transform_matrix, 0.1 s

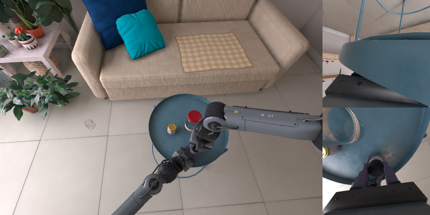R 429 -201 581, 0 0 -100, -39 -92 0, 42. L 428 -200 531, 50 -75 -43, 83 55 0, 44. Base. Head -6 58. Camera 228 -7 1299, 52 -5 -85, -10 -100 0
right matrix: 0.922 -0.387 0.001 0.429 -0.387 -0.922 0.004 -0.201 -0.001 -0.004 -1.000 0.581; gripper: 0.042
left matrix: -0.233 0.832 0.503 0.428 0.357 0.554 -0.752 -0.200 -0.905 0.005 -0.426 0.531; gripper: 0.044
base: 0.000 0.000 0.000
head: -0.099 1.018

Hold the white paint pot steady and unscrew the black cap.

right matrix: 0.997 -0.083 0.000 0.428 -0.083 -0.997 -0.004 -0.202 0.000 0.004 -1.000 0.581; gripper: 0.033
left matrix: -0.231 0.835 0.500 0.427 0.357 0.551 -0.754 -0.200 -0.905 0.005 -0.425 0.531; gripper: 0.034
